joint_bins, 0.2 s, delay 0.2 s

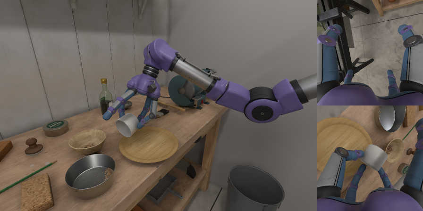R joints 44 18 73 78 -124 66, 756 -339 118, 30 31 -90, 90 -39 17, 68, tips 0 -38 179, 140 0 161, -1 50 181, -32 0 179. L joints 17 109 134 -115 92 -67, 467 413 332, 41 15 -90, 15 -98 -9, 195, tips 0 110 179, 110 0 179, 0 -110 179, -110 0 179. Camera 565 177 402, 16 -91 -38, -98 -18 1

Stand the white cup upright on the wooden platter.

111 146 126 164 142 116 69 128 128 128 128 128 128 128 128 128 128 128 128 128 129 128 129 127 128 255 128 128 128 128 128 128 128 128 128 128 128 128
